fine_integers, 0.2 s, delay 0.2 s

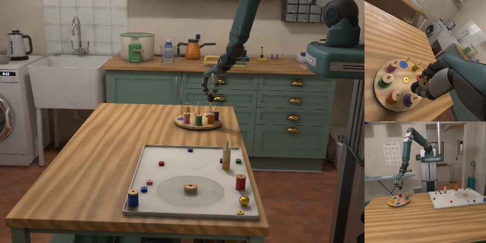R 504 -331 1017, 0 0 -100, 78 -62 0, 23, tips 16 27 124, 24 64 126, 6 67 125. Base. Camera 399 1516 1469, 12 -94 -31, -99 -13 2
50384,-33054,101728,-28289,-13642,-50,2314,1588,2741,12424,2390,6403,12551,587,6707,12527,0,0,0

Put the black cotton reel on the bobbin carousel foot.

50552,-40121,100374,-28864,-12471,16,817,1702,3886,12139,2301,5879,12398,659,6290,12357,9,0,2
